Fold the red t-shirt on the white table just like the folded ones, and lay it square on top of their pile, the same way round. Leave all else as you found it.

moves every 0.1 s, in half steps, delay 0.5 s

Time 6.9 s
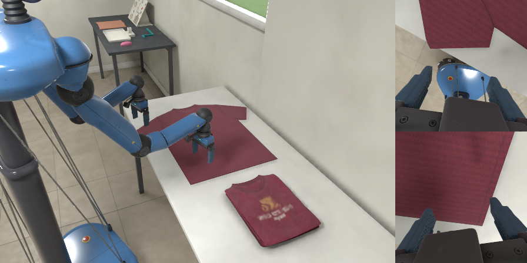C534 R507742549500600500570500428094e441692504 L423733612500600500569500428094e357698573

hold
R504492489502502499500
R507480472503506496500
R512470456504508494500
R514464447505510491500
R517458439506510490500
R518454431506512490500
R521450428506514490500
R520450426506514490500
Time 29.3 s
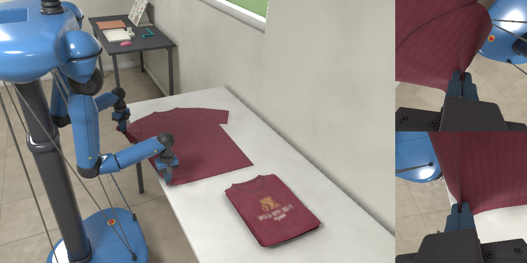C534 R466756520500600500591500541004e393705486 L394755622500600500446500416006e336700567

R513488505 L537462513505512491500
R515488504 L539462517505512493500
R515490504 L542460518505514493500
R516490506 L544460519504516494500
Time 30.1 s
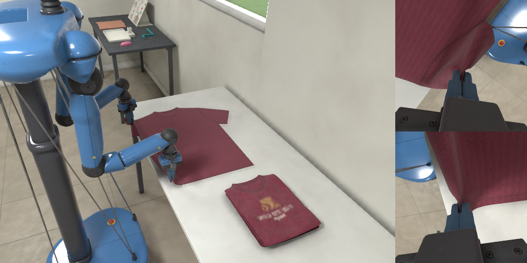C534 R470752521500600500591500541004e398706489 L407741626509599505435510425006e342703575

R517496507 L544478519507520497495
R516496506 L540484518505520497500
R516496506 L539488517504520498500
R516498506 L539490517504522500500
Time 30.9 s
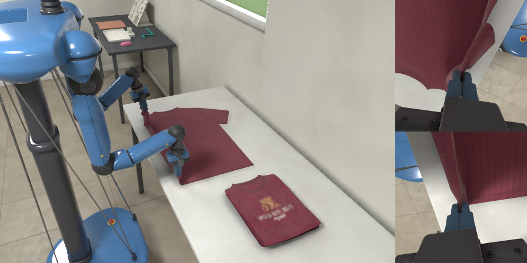C534 R478749524500600500591500541004e406706492 L427727635519598509417521448006e358706588

R516506506 L542516518500520509500
R514506506 L541520516500520509500
R514508506 L539522517500520509500
R512510506 L538530519498520510500
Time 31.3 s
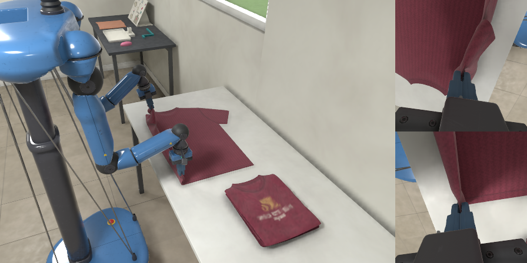C534 R481748525500600500591500541004e410706494 L436726638519598509410521462003e366706594

R512510506 L540536518498520510500
R512510506 L539540517498518510500
R511510504 L536540516498518510500
R508510503 L532540516497518508500
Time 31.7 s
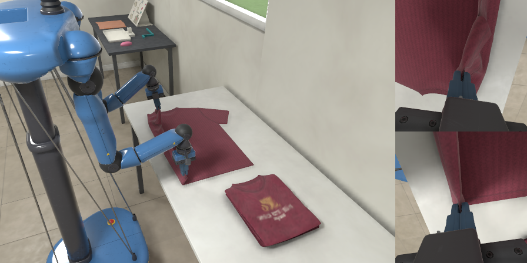C534 R485750527500600500591500541004e413706495 L445730642514599506404515477003e375704599

R508510503 L529540515498516505500
R508510503 L526538512499514503500
R508510503 L523536511501512502500
R506508504 L521536512501512502500
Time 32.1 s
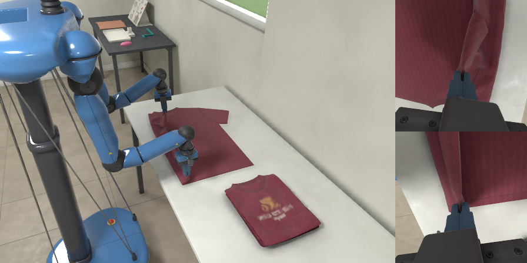C534 R488752528500600500591500541004e415705496 L454738646507600503401507491003e384702605

R505508502 L520536510498510501500
R505508502 L518534509498510501500
R504508503 L514530506501510502500
L508516503
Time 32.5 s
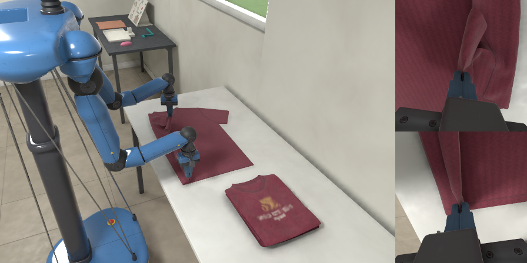C534 R490755529500600500591500541004e417705497 L460747649502600501400502503003e391699608

hold
R499500498
hold
L500500500
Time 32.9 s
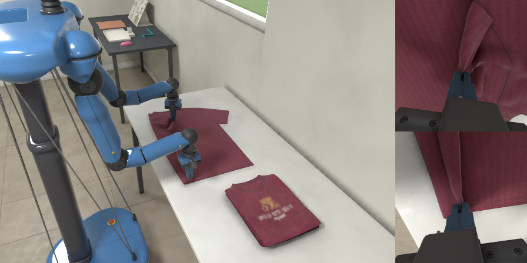C534 R491757529500600500591500541004e418705497 L465755652500600500401500511003e396696611

hold
R503500501500500500510 L503500501500500500511
R503504501 L503504501
R505506502500500500522 L506506499500500500523
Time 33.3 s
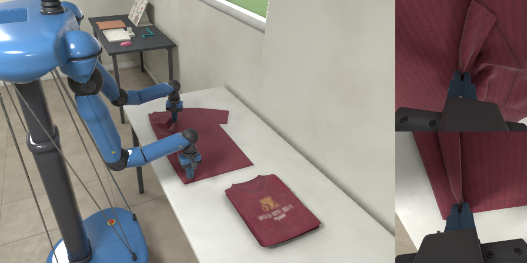C534 R491757529500600500591500541004e418705498 L466757652500600500401500513003e397695611

R509504505 L510504497
R512502506500500500525 L514502498500500500512
R514502506 L516502497
R517502507500500500509 L516502497500502500509
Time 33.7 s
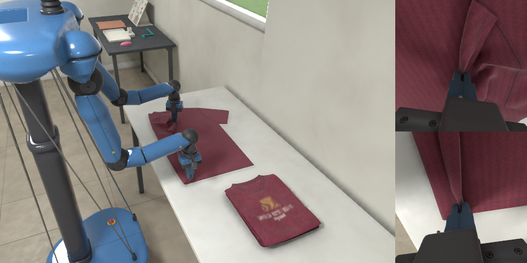C534 R491758530500600500591500541004e418705498 L466757652500600500401500513007e397695612

R514500506 L514500498
R512498506 L513498498
R509500505 L511498499
R505500502 L506500499
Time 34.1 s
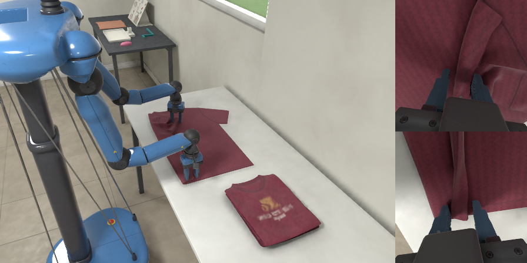C534 R493759530500600500591500541038e420704498 L469758652500600500401500513038e399694612

hold
hold
hold
hold
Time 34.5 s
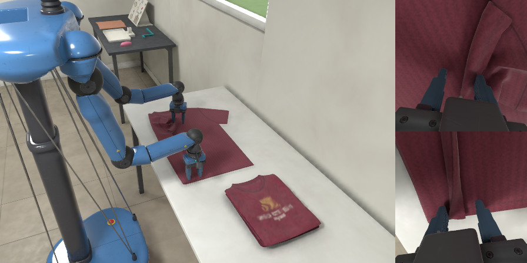C534 R497759532500600500591500541047e423704500 L472759651500600500401500514047e402693613

R501504502 L502502499
R504506503 L504506500
R508506503 L511506499
R513504505 L516504497
R517502507 L521502497
R517500507 L521500497
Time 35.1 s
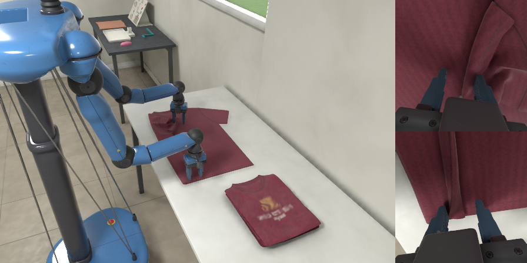C534 R497759532500600500591500541047e424704500 L472759651500600500401500514047e403692613

R518498509 L522500496
R520498510 L524500495
R520500510 L525498497
R521500507 L525500497
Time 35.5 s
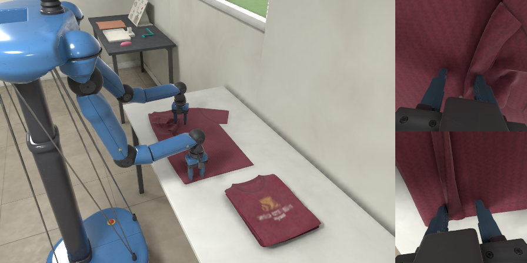C534 R499760533500600500591500541048e426703501 L475760651500600500401500514047e405691614

R520500508 L525500497
R520498508 L522498496
R517498507 L519500498
R514500506 L519498498
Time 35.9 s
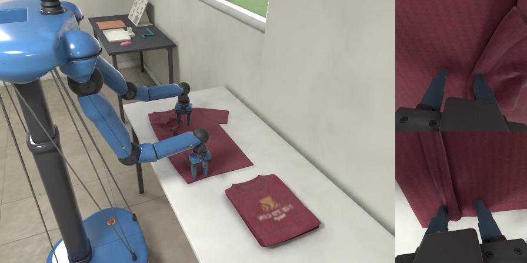C534 R503760535500600500591500541048e430702503 L480760650500600500401500514047e409688615

R509500505
L504498500
hold
hold
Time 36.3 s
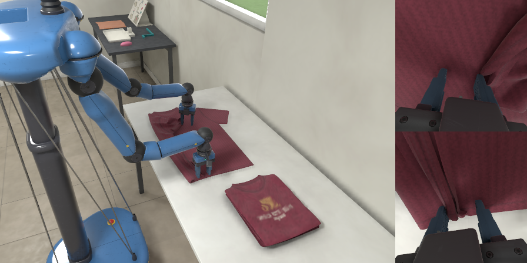C534 R508760537500600500591500541048e434700505 L486760649500600500401500514047e415683616

hold
hold
hold
hold
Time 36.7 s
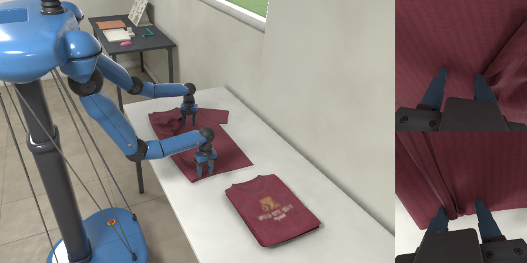C534 R509760538500600500591500541048e436699506 L488760649500600500401500514047e417681616

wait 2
R497502499 L500492500
R496504497 L502484499
R492504497 L502480499
R488502494 L502478499500498500500
R486500494 L500480500500496500500
R486498494 L498482501500492500500
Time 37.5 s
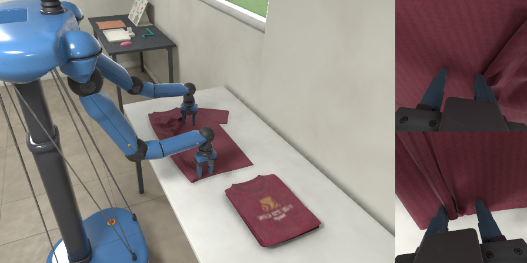C534 R509760538500600500591500541048e436699505 L488760649500600500401500514047e417681616

R486500494 L494482505500486500500
R486500494 L491484509500480500497
R486500494 L485486516500480500500
R486500494 L479486521500480500500
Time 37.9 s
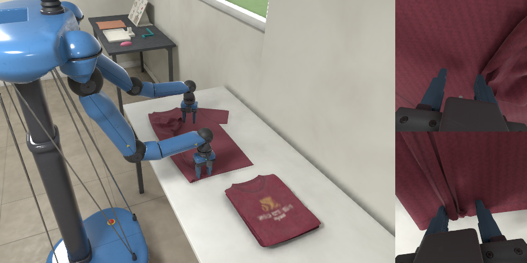C534 R507761537500600500591500541047e435700505 L488755649500600500401500513047e417682616

R486500494 L474488524500480500500
R487500495 L472490525500480500495
R489500496 L471494527498482501500
R491500495 L471494527498484501500
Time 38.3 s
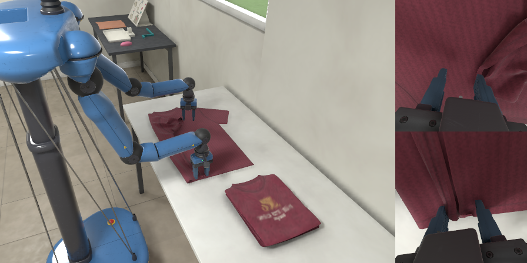C534 R504761535500600500591500541047e432701503 L487752650500600500400500501047e415683616

L471496527500484500500
L476498523500486500500
L485498514
hold
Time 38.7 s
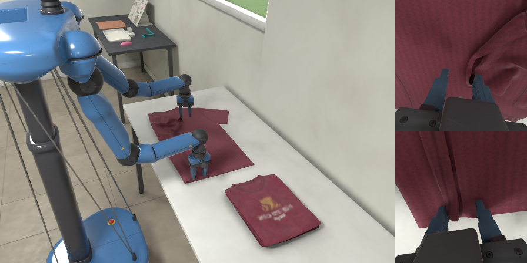C534 R502761534500600500591500541047e429702502 L481750656500600500401500486042e411685617

hold
hold
hold
R500494500 L498516496
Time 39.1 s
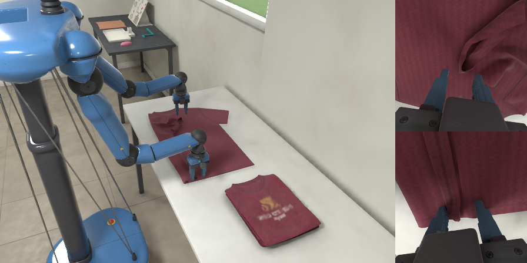C534 R501761534500600500591500541047e428702502 L475749661500600499403500476042e408687619

R500490500 L495532494
R501488502 L495536494
R504488503 L496532495
R508490503 L496526495
R511494504 L496518497502500499492
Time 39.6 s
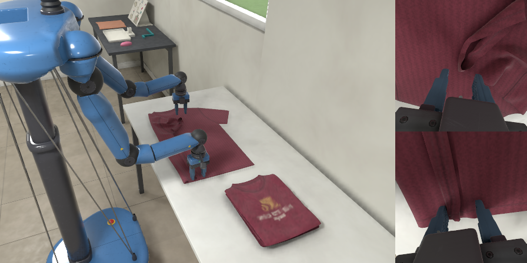C534 R501761534500600500591500541047e428702502 L475749661500600500403500476042e407687619

R512498506 L499508498
R514500506 L500504500500500500482
R514498506
R514500506 L500500500500500500490
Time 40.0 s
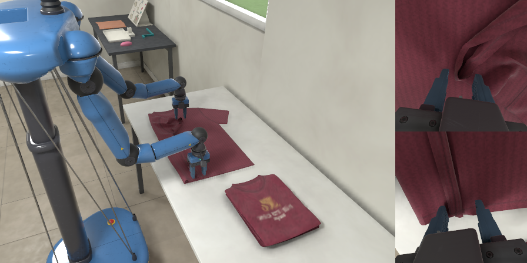C534 R501758534500600500591500541047e428702502 L474757660500600499403500476042e407688619

R514500506
R514498506 L500498500500500500493
R514500506 L501498502500500500493
R514500506 L503500501500500500495
